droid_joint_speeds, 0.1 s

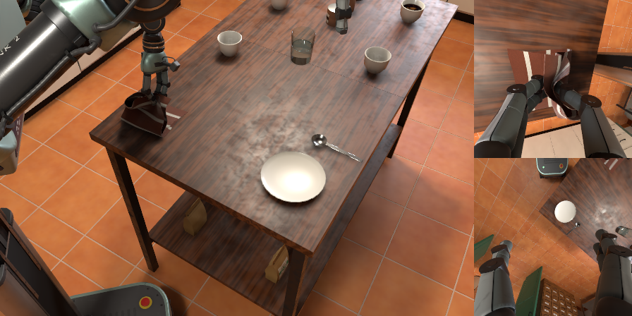R joints 111 -20 5 8 -114 -68, 621 -14 592, 0 0 -100, 0 100 0, 126, tips 0 -75 146, 12 74 147, -12 74 147. L joints -16 49 100 64 -87 51, 321 396 86, -14 -28 -95, -68 -67 29, 0, tips 0 8 146, 12 -6 147, -12 -7 148. Torso joints 941. Camera 357 -608 951, 13 64 -76, 98 -21 -1

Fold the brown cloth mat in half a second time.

[0.24, 0.00, -0.44, 0.07, 0.21, -0.03, 0.00, 0.000, 0.000, 0.000, 0.000, 0.000, 0.000, 0.000, 0.000, 0.000, 0.63, -0.38, -0.95, -0.25, -0.35, -0.58, 1.00, 0.000, 0.000, 0.000, 0.000, 0.000, 0.000, 0.000, 0.000, 0.000, 0.000]
